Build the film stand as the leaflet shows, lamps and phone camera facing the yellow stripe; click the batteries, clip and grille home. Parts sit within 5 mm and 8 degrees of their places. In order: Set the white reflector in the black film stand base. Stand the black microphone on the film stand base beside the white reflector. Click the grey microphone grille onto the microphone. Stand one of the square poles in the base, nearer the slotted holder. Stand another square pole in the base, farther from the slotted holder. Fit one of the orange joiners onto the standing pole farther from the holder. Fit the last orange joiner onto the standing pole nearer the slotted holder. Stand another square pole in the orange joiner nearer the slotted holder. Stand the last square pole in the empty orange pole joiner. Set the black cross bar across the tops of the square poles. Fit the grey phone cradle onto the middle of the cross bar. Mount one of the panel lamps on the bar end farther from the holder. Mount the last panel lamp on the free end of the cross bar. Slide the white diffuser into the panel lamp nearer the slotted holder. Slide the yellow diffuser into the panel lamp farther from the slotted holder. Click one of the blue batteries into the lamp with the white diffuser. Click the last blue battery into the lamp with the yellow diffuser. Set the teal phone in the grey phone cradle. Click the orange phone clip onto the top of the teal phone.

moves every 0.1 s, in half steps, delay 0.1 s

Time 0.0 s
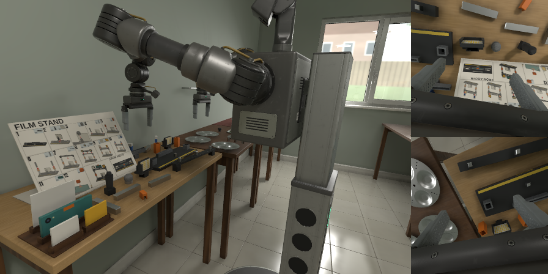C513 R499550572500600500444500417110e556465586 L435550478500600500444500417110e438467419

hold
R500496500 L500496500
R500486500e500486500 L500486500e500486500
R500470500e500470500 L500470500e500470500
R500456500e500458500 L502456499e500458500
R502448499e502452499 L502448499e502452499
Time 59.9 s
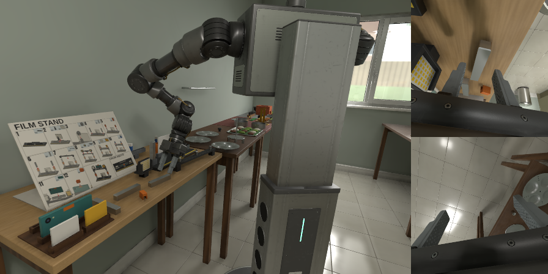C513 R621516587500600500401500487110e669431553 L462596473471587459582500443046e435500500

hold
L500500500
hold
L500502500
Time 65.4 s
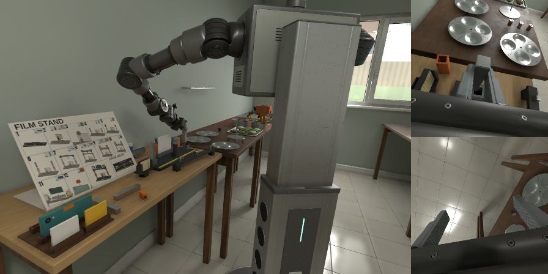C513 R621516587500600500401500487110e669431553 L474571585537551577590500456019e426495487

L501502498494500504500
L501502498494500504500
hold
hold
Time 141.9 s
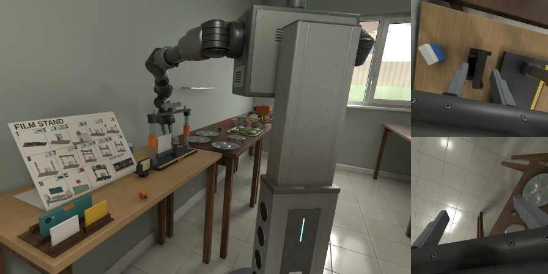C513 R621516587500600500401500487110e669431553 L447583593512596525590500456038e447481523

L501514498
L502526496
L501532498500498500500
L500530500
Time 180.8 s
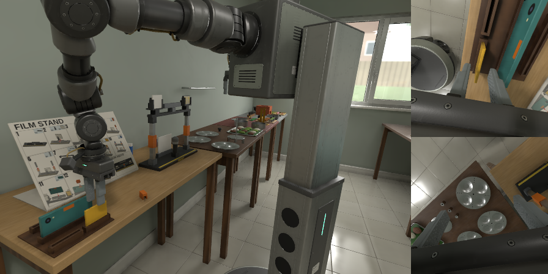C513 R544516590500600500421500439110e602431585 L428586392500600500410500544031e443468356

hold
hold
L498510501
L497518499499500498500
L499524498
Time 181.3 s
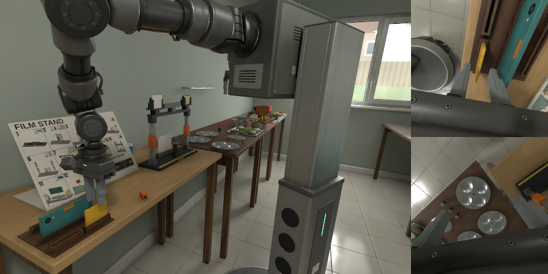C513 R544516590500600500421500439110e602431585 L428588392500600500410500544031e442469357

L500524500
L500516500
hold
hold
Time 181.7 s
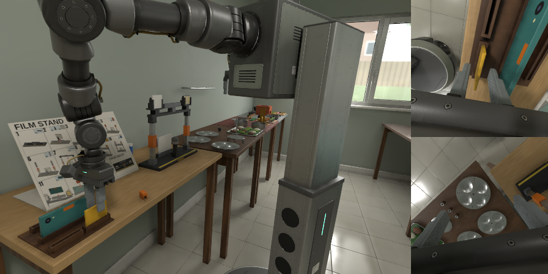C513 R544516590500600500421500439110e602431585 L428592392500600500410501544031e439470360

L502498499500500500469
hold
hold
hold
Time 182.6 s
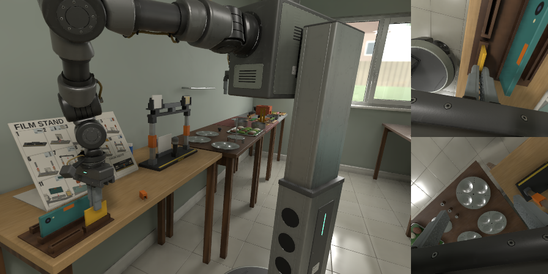C513 R544516590500600500421500439110e602431585 L428592391500600500410501544004e440470360

L500476500
L501452502
L500432500e532478461
Re502498499 L502412499e540472456
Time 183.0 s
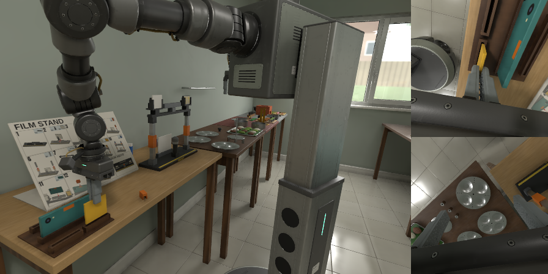C513 R544516590500600500421500439110e602431585 L428583392500600500410500544004e444467354

L501398502e546476457
L501396509500498500500e540482466
L499398520500496500500
L497404534499492498500
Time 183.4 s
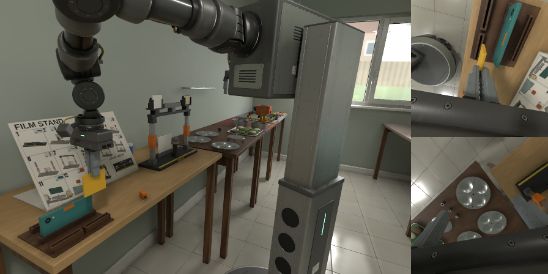C513 R544516590500600500420500439110e602431585 L428559394500600500409500542004e452462346

L494410548499490498500e484484516
Re499498498 L494414562500488500500e469480529
L496420568500486500500e462480540
L497434560499488498500e463486538
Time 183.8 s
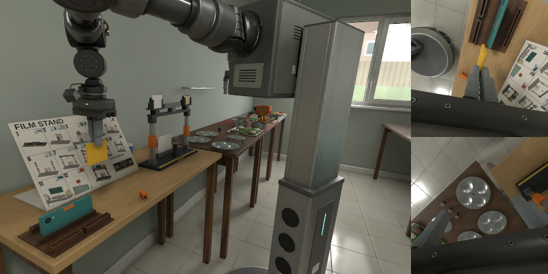C513 R544516590500600500420500439110e602431585 L427542406500600500406500534004e448459351

L497448548499490498500e467484537
L497456541500492500500e474474532
L498458540500492500500e477464530
L498458540502492499500e481460532
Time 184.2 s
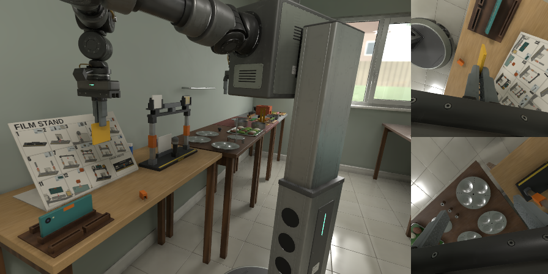C513 R544516590500600500421500439110e602430585 L426532414500600499404500528004e442453358

L498458540502492499500e484458530
L497456541500492500500e482458534
L496452544500492500500e483454536
L495444549500490500500e488432542
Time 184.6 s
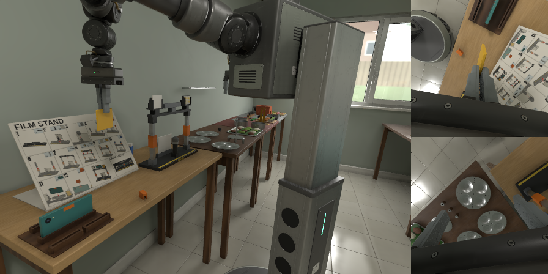C513 R544516590500600500420500439110e602431585 L426524422500600499403500523004e438445365

L494434555501490502500e500396556
L494428565501488502500e513368569
L495422571502488499500e523372576
L497428567502488499500e521406566
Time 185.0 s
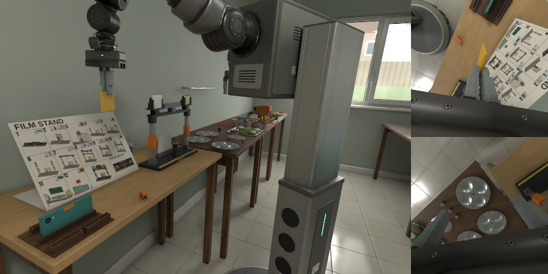C513 R544516590500600500421500439110e602431585 L424508436500600499401500514004e440421379

L497436556502488499500
L496456537
L495474521502496499500
L497488509
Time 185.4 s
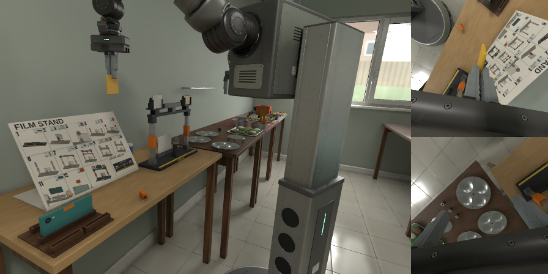C513 R544516590500600500420500439110e602431585 L424500443501600500400501509004e442411387

hold
hold
hold
B500500498
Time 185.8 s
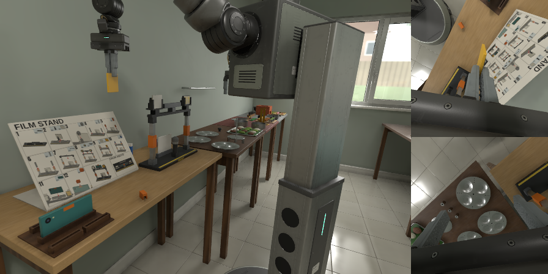C513 R544516590500600500420500439110e602431585 L424500444501600500400501509004e442411387

B500500489
B500500475
R504500502 B500500461
L504498505498500501500 B500500449
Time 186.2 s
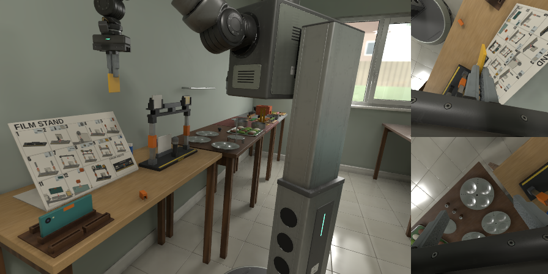C513 R552516591500600500417500444110e611431583 L423500453501600500401501515004e439411395

L505498506 B500500439
R504500502 L504498505 B500500430
B500500424
B500500421
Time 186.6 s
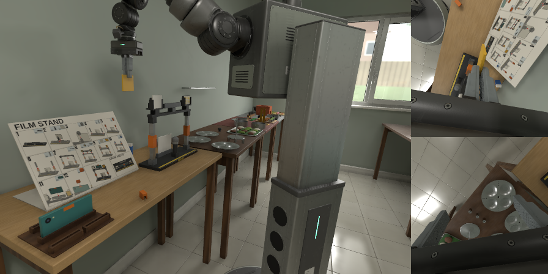C513 R586516593500600500407500464110e638431573 L430500487500600500407500537004e432411424

R501500498 B500500422
B500500423
B500500429
B500500437
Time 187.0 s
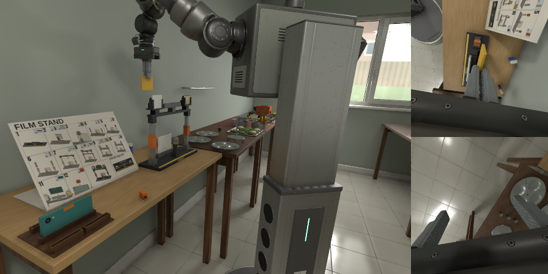C513 R615516589500600500402500483110e664431557 L441500514500600499416500554004e431411455

B500500446
B500500457
R496498498 B500500471
L497500497 B500500485
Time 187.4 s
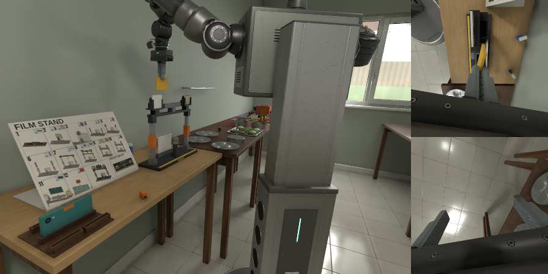C513 R634516582500600500400500496110e678431545 L451500532500600499424500564004e434411474

R496500500 L495500496
R496500500
hold
hold
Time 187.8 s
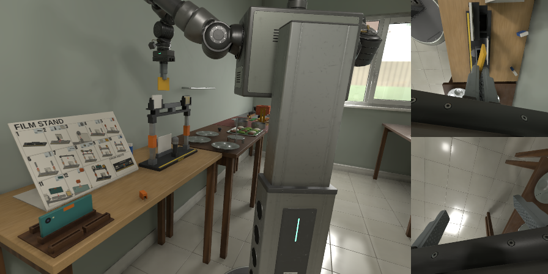C513 R633516582500600500400500496110e679431544 L451500531500600500424500565004e434411475

hold
L504498501
L507500509500498500500
L511500521500496500500
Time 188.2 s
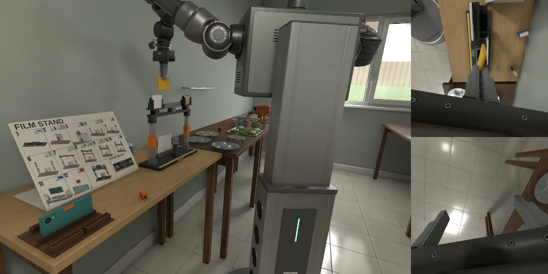C513 R634516582500600500400500496110e679431544 L452500532500600500423500564004e434410475

L524500543500494500500
L538500565500490500500
L550500583500488500500
L559500595500486500500
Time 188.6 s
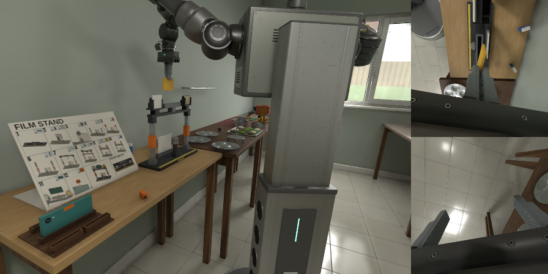C513 R633516582500600500400500496110e678431544 L460500547500600499419500558004e441407488

L561498600502484501500e550500594
L559500599503484499500e540522594
L554504595503486499500e530540590
L550510589503486499500e534540585
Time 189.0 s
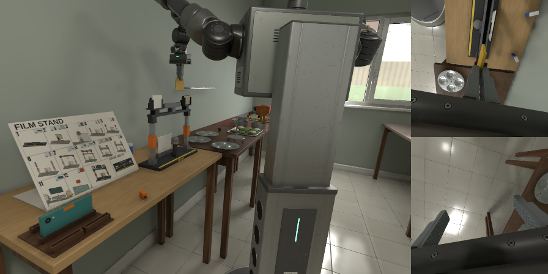C513 R634516582500600500400500496110e679431544 L472500567500600499413500549004e450410508

L541518573502488501500e537530572
L531524554500492500500
L520524531
L510520512503498499500
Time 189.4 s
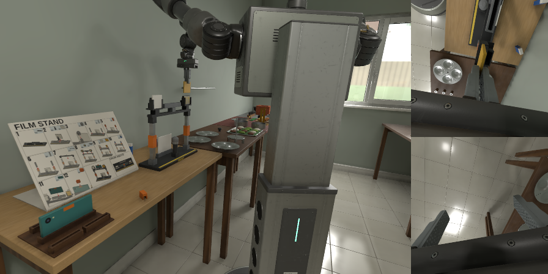C513 R634516582500600500400500496110e678431544 L478505577500600499411500545004e457415520

hold
L496504499
hold
hold
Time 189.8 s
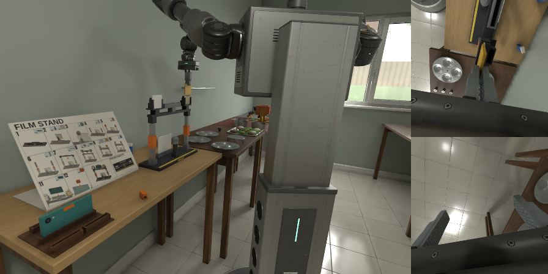C513 R633516582500600500400500496110e679431544 L477506577500600500410500544004e457416521

hold
hold
L499500497
L499504497499498502500
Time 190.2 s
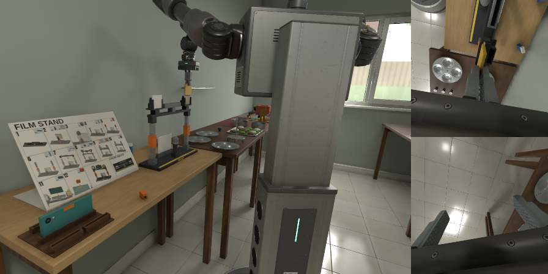C513 R634516582500600500400500496110e679431544 L478506577500600500410500544004e457416521

L500508500
L500510500
L499510502
L500510500
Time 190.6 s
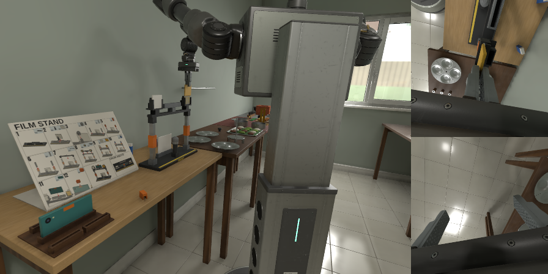C513 R634516582500600500400500496110e679431544 L478508577499600500410499544004e457417521

L500510500
L501510498
L500510500
L500510500
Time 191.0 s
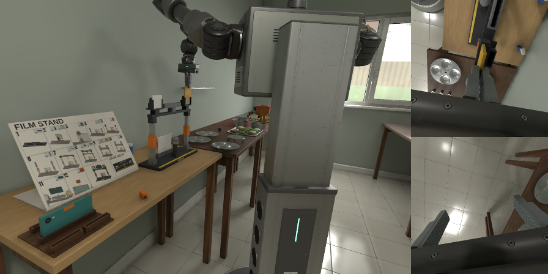C513 R633516582500600500400500496110e679431544 L478510577499600500410499544004e457418522

L500510500
L501510498
L500510500
L500510500
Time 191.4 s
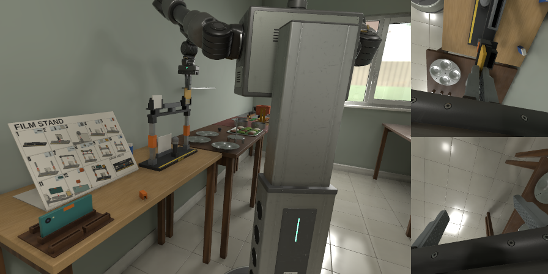C513 R634516582500600500400500496110e679431544 L478513577499600500410499544004e456419523

L500510500
L500512500
L500510500
L501510498
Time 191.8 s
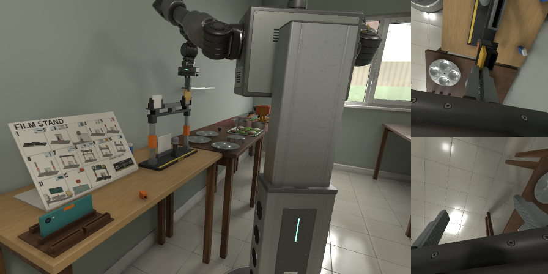C513 R634516582500600500400500496110e679431544 L477515577499600500410499544004e456421523

L501510498
L500512500
L500510500
L500510500
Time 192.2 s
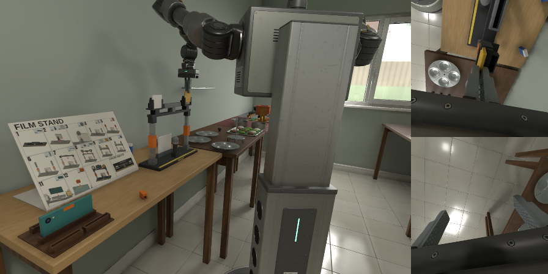C513 R634516582500600500400500496110e679431544 L478517577499600500410499544004e456422524

L500510500
L500510500
L500510500
L501512498
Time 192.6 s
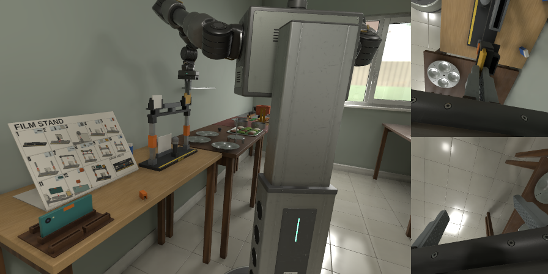C513 R634516582500600500400500496110e679431544 L478520577499600500410499544004e456423525

hold
L500504500
L500500500
hold
hold
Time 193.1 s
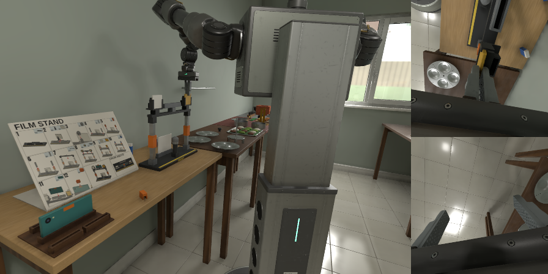C513 R634516582500600500400500496110e679431544 L478520577499600500410499544004e456424525

hold
hold
L500500500
L500500500498500499513
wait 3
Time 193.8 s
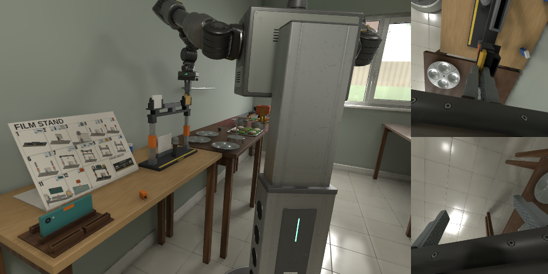C513 R634516582500600500400500496110e679431544 L478520577500600499410500544017e456424525

L500496500
L499486497
L492478493502498501500
L481472482502496501500
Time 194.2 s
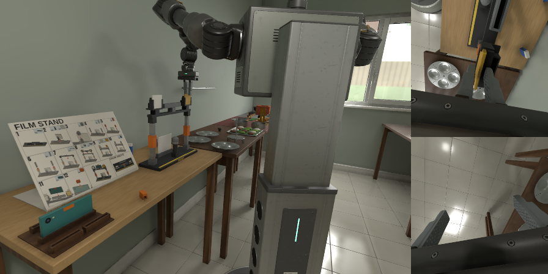C513 R634516582500600500400500496110e679431544 L477518577500600499410500543017e455422524

L466472470503494499531
L449474453503492499500
L433482441503490499500
L422490430503488497500
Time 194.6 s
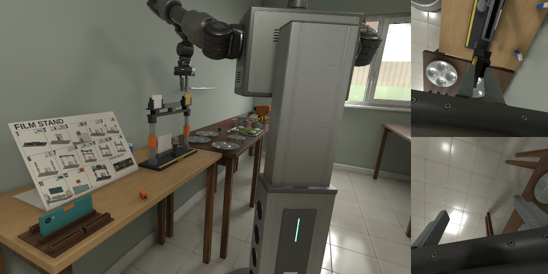C513 R634516582500600500400500496110e679431544 L469513570500600501408499539025e446420513

L418498429505486498500
L418500427504486500500
L418498427504486500500
L418498427504486500500e445528402
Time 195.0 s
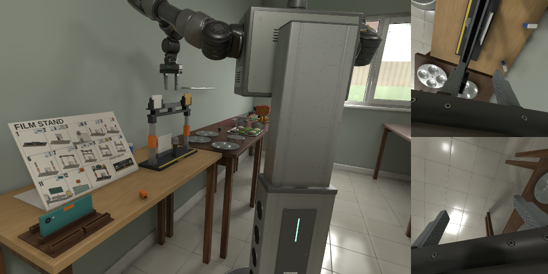C513 R633516582500600500400500496110e679431544 L452512555501600505405500530048e432424493

L417498426504486500500e455524402
L418498427504486500500e468514403
L423500431504488500500e480506411
L431500440504490500500e488500423
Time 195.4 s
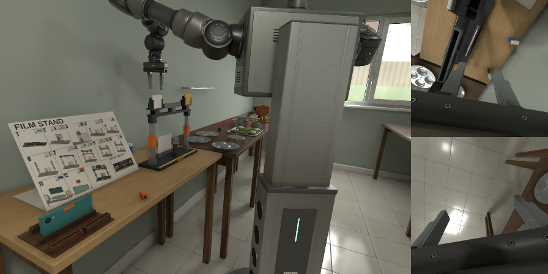C513 R633516582500600500400500496110e679431544 L436512540502600509402500521048e424428473

L445498454502490501500e494500442
L461496466e498498461
L478498479499496502500e500494477
L490498492e502492490
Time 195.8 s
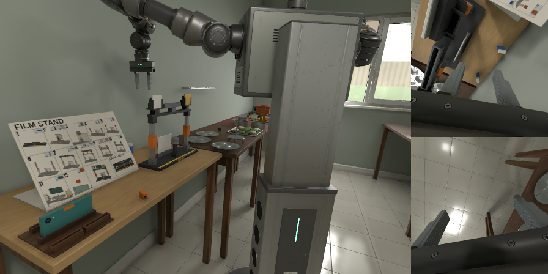C513 R633516582500600500400500496110e679431544 L425512531502599511401500515048e423429463

hold
hold
hold
B500500497
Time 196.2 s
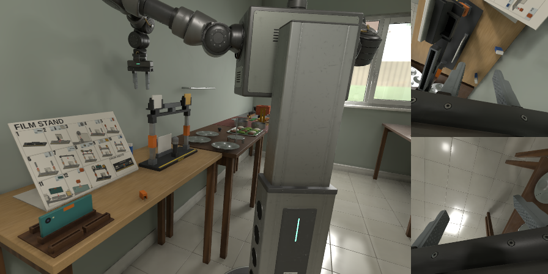C513 R634516582500600500400500496110e679431544 L425512530501599511401500515048e423428463

B500500487
L500500500 B500500470
R504500499 L503500503 B500500453
L507498504500500500500 B500500439
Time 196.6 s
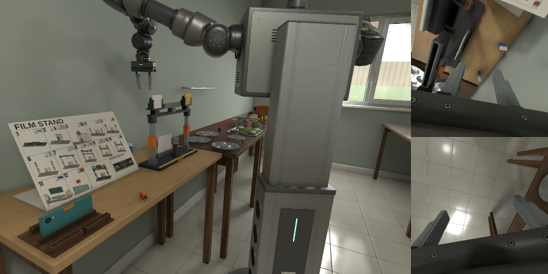C513 R643516577500600500400500503110e686431536 L431513541502599511402500522048e425428475

R508502500 B500500432
B500500429
B500500432
B500500440
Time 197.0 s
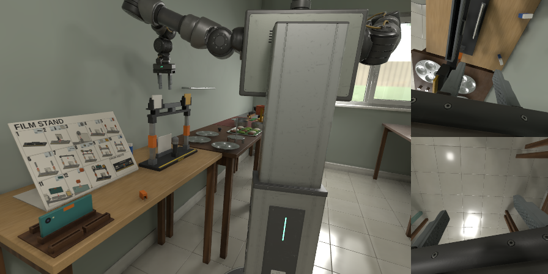C513 R672516559500600500403500525110e702431513 L457512571504599510410500543048e434428504

B500500453
B500500470
L496500500
R494498502 L494500498
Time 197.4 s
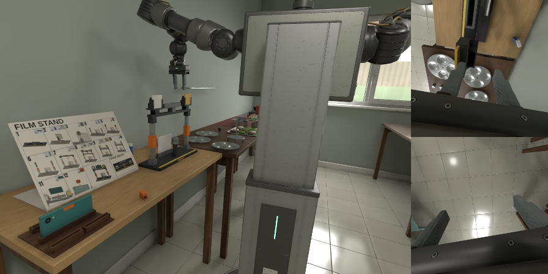C513 R680516552499600500405500532110e708431500 L467512579505599509413500549048e440428517

hold
hold
hold
hold
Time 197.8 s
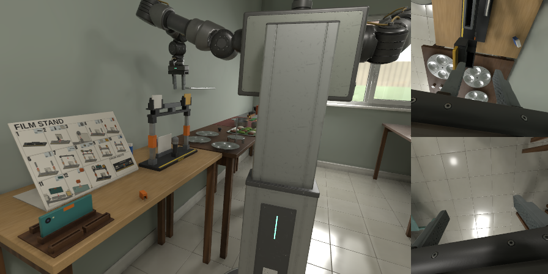C513 R679516553500600500405500532110e707431501 L465512579505599510413500549048e440428517

L494506496500498500500
L482518492502496500500
L464534488502494498500
L450548482504492498500
